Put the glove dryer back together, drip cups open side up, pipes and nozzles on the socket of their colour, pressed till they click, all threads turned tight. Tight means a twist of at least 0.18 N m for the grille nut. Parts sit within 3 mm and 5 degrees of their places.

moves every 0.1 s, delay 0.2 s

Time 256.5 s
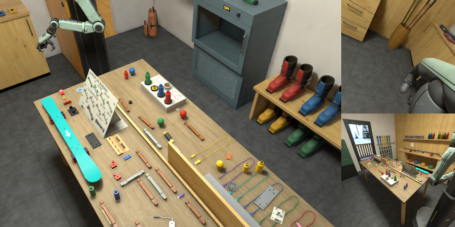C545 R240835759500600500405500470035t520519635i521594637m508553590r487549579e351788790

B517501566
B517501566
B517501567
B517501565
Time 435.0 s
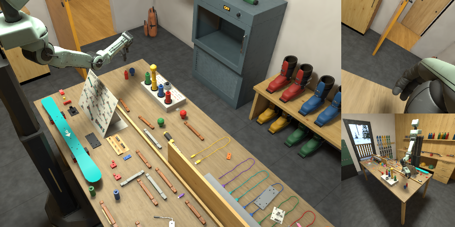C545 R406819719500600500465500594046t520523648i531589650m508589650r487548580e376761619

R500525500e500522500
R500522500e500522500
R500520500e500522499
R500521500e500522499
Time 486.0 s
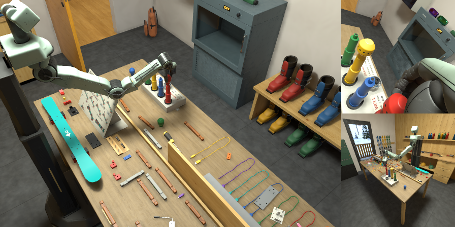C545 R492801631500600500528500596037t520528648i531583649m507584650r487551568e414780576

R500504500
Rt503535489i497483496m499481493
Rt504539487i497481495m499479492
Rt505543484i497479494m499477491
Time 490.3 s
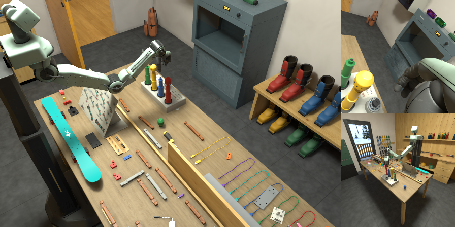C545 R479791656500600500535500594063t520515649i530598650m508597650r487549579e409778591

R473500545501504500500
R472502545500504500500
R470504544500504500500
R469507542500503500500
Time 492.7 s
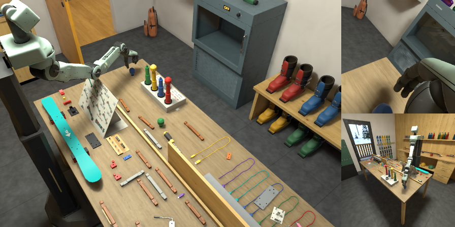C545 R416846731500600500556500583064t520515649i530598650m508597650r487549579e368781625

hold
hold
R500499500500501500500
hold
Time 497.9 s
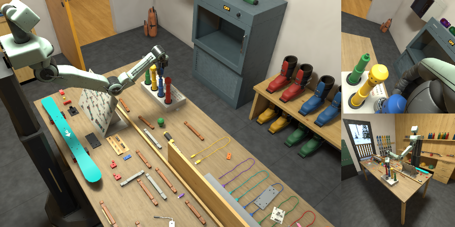C545 R479800650500600500518500598039t520524649i531582649m508582650r487551568e409781586

hold
hold
hold
Rt501525494i499490498m499486495r500500501
R500501500t503539487i498483495m499479491
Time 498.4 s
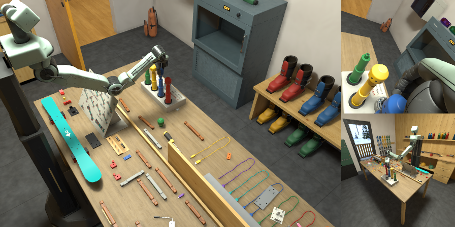C545 R479800650500600500518500598039t520524649i531582649m508582650r487551568e409781586

R500504500t503544484i498480494m499477490
R500507500t503544484i498479494m499476490r500500499
R500507500
R500506500i497479494
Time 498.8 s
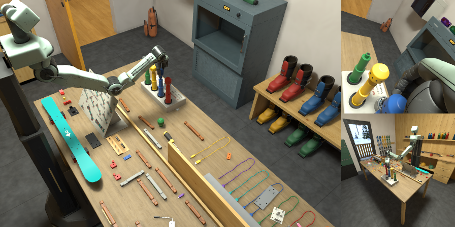C545 R479801650500600500518500598037t521526649i531582650m508582650r487551568e409781586

R500504500
hold
R500503500
hold
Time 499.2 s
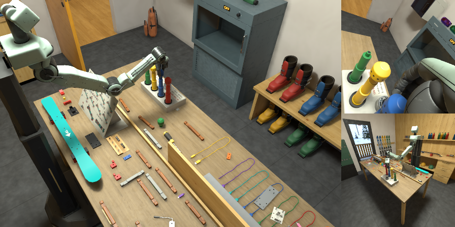C545 R479802650500600500518500598037t520526649i531582650m508582650r487551568e409782586

R500504500
R500510500
R500517500
R500521500
R500524500t504544484m499477491
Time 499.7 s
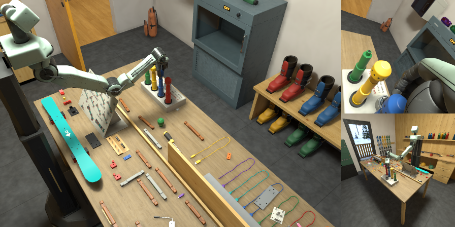C545 R479804650501600500518500598037t520526648i531582650m508582650r487551568e408783585

R501523500
R500520500
R501515500
R501510500
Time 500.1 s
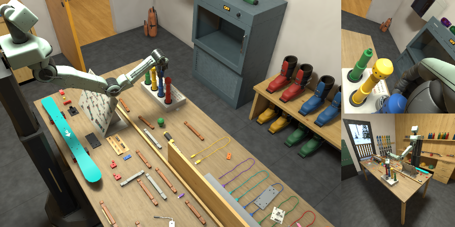C545 R479806650501600501518499598036t520526648i531582650m507582650r487551568e408783585

R500504500
R500499500
R500499500
R500499500
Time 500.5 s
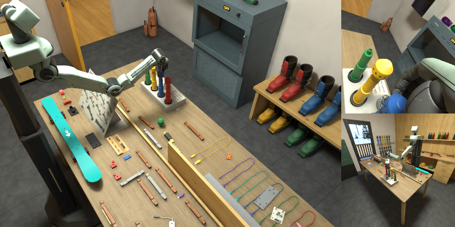C545 R479805650500600500518500598036t520526648i531582650m507582650r487551568e408783585

hold
hold
hold
hold
R500498500
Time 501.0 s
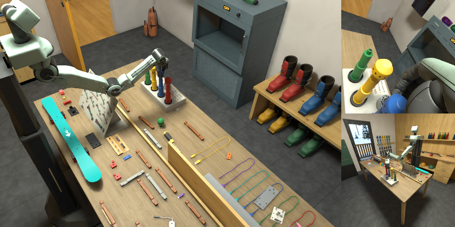C545 R479805650500600500518500598037t520526649i531582650m507582650r487551568e408783585

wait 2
R500499500t501523494i498489497m500488496
Rt500501500i500499500m500499500
Rt500499500i500501500m500501500
hold
R500500499t500501500i500501500m500501500
Rt500500499i500501500
Rt500497500i500505500m500505500r500500501
Rt500494499i500509499m500509499r500498506
Rt499493500i500510500m501511499r500499506
Rt499496500i500506500m501506499r500499506
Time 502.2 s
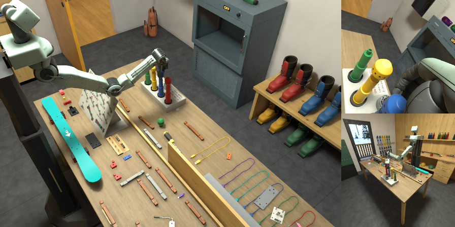C545 R479805650500600500518500598046t520522648i531587650m507587650r487551568e408783585

Rm501502500r500499506
Rr500499505
Rt500501500r500499504
hold
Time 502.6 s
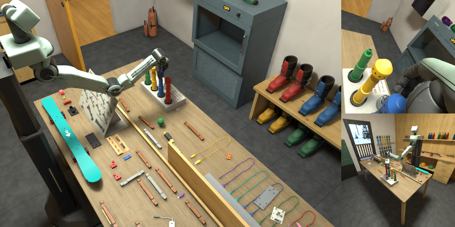C545 R479805650500600500518500598059t519517648i531595650m508595650r487549578e408783585

hold
R500501500
hold
hold
hold
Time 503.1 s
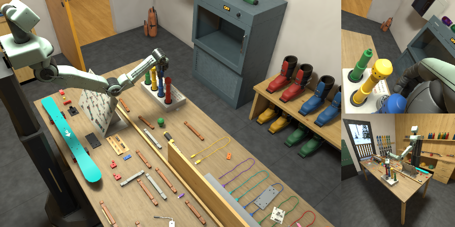C545 R479805650500600500518500598058t520517648i531595650m508595650r487548579e408783585

R500489500
R500478499t500498500i499502500m500502500
R501469491t500497500i499503500m500503500
R503466481
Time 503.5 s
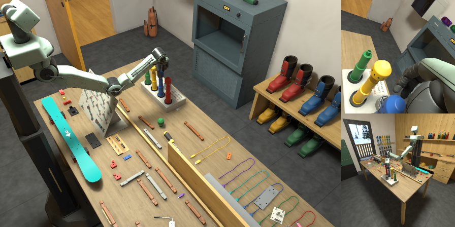C545 R479801650500600500518500598059t520517648i531595650m508595650r487548580e409781586

R506474467500501500500i500501500
R508485455
R508495449500502501500
R509500448500503501500
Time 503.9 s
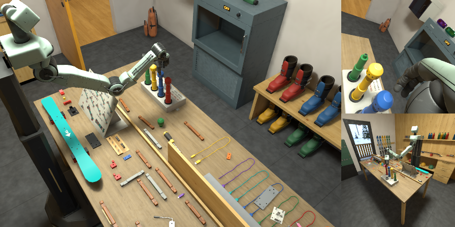C545 R481789636501600500519500598064t519515648i530597650m508598650r487548580e413779580

R508506449500503500500
R506512451500503500500
R503522456
R499531462499500501500
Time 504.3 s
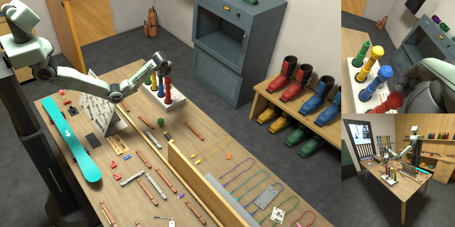C545 R485792613501600501524499597064t519515648i530597650m508598650r487548580e413784567

R496539469
R495544475499498500500
R494546478
R494546480500498500500
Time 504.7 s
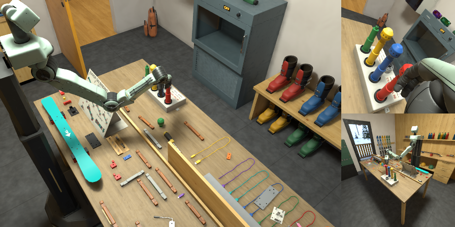C545 R483808598500600500522499597064t519515648i530597650m508598650r487548580e407793559

R494547481500498500500
R495548481499498500500
R495548483499498500500
R496544487500498500500
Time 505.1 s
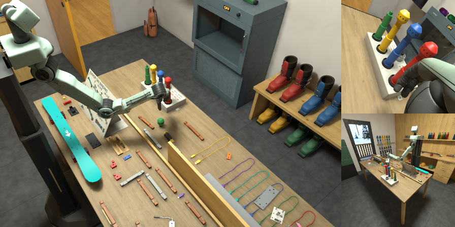C545 R481830590500600500519500598064t519515648i530597650m508598650r487548580e399800554

R497536492
R499526497
R500513500
hold
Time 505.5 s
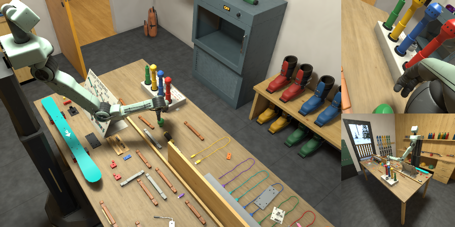C545 R479846586500600500518500598064t519515648i530597650m508598650r487548580e395804552

hold
R500500500
hold
hold
R500511500t500502500i500498500m500498500
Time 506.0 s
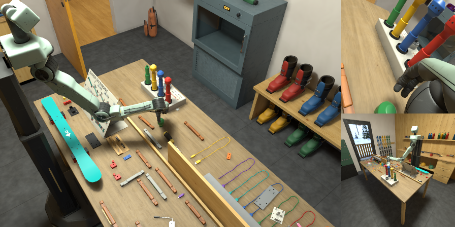C545 R479847586500600500518500598064t519515648i530597650m508598650r487548580e394804552

R500522500t500506500i500495500m500495500
R500526500
R501523500t500505500i500495500m500495500
R500514500t500504500i500495500m500495500
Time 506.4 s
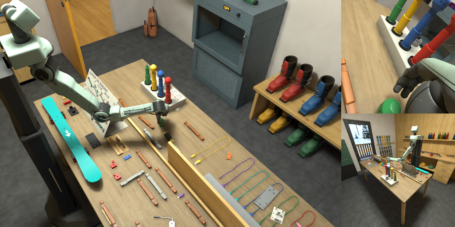C545 R479855586499600500518500598055t520519648i530593650m508594650r487548580e394804552

Ri500495500m500495500
Rt500503500i500495500m500495500
Rt500503500i500495500m500495500
R500500500t500504500i500495500m500495500
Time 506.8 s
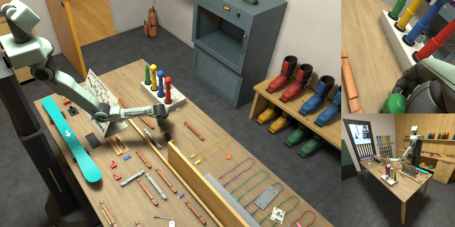C545 R479858586500600500518500598045t520523648i530587650m508588650r487548580e393804552

Rt500504500i500495500m500495500
Rt500501500i500499500m500499500
Rt500506499i500498499m500498499r500500499
Rt501512498i500496499m500496498r500500496
Rt501513498i499494499m500495498
Rt501513498i499493499m500493498r500500496
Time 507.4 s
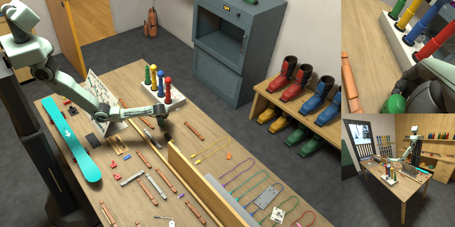C545 R479858586500600500518500598041t520524649i531584650m508584650r487548579e393804552

Rt501513498r500500497
R500498500r500500497
R500488500r500501497
R501476501
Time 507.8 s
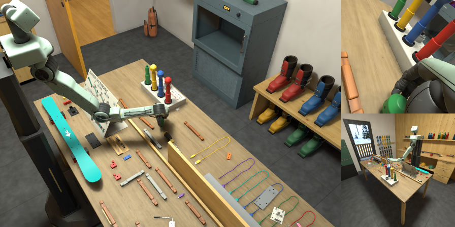C545 R479858586500600500518500598039t520525649i531583650m509584650r487549573e393804552

R501463505500501500500r500501497
R502453509500502500500
R502448511500503500500r500501497
R503448513500503501500
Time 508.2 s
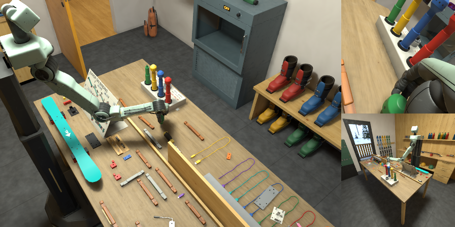C545 R480845587500600500519500598039t520525649i531583650m509584650r487550570e395803553

R504448515500503501500
R503448516500503500500r500501499
R503449519500504500500
R503451522500504501500
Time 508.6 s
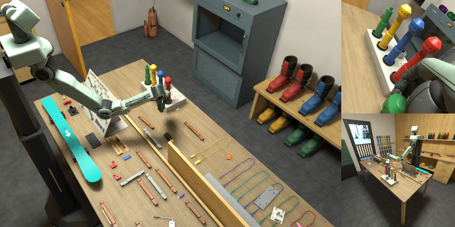C545 R481822593500600500524500597039t520525649i531583650m509584650r487551568e401798556

R503452525500504501500
R503455528500505500500
R502458533500505500500
R500461537500504500500
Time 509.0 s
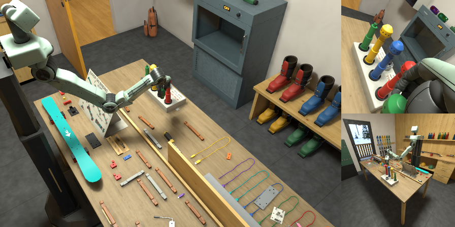C545 R483797605500600500531500595039t520525649i531583650m509584650r487551567e409790563

R495467542
R491474546
R487482548501499500500
R483487550501497500500
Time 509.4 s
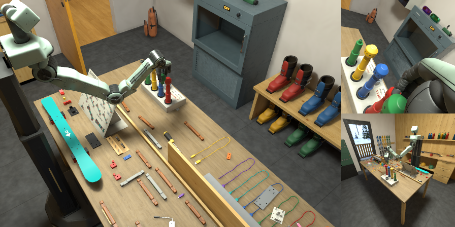C545 R481782624500600499535501594039t520525649i531583650m509584650r487551567e413781575

R480493550500495500500
R478497550500495500500
R477500549501494500500
R477501549501494499500
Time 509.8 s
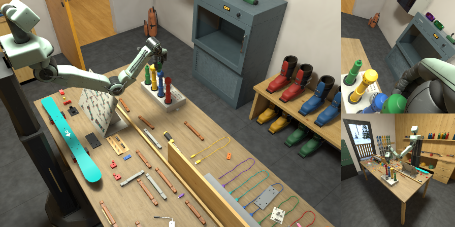C545 R474779643500600499530501595039t520525649i531583650m509584650r487551567e411777588

R477504548501493499500
R476507548501493500500
R476512546501493500500
R476517543500493500500
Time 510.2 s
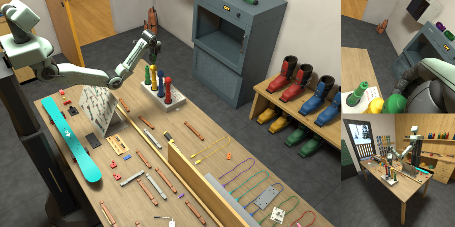C545 R464780666500600500520500598039t520525649i531583650m509584650r487551567e406775599

R478527536500493500500
R483535527501494500500
R490535514
R497528504501499500500
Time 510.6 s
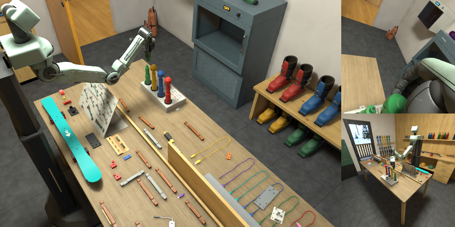C545 R454790684500600499509501600039t520525649i531583650m509584650r487551567e399777606

R500516499
hold
hold
hold
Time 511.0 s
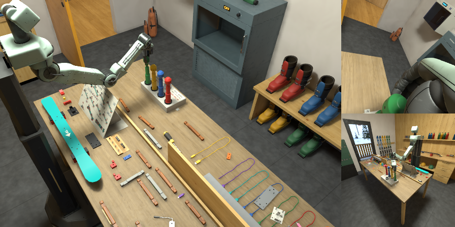C545 R452800686500600500507500600039t520525649i531583650m509584650r487551567e397780605

hold
R501500500t502524494i499488497m499489497r500500501
R501501500t504538488i498481494m499482494
R500504500t505543484i497478493m499480492
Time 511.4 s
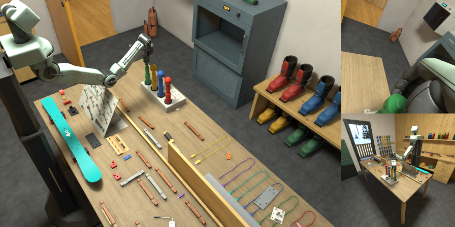C545 R452800686500600500507500600039t520526649i531583650m508584650r487551568e397780605

R500506500t505544484i497477493m499479492
R500507500r500500499
R500507500
hold
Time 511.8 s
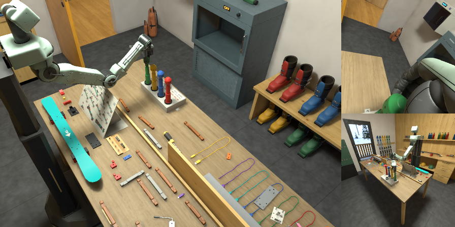C545 R453802686500600500507500600037t520527648i531583650m508583650r487551568e397781604

hold
hold
R500508500
R499513500
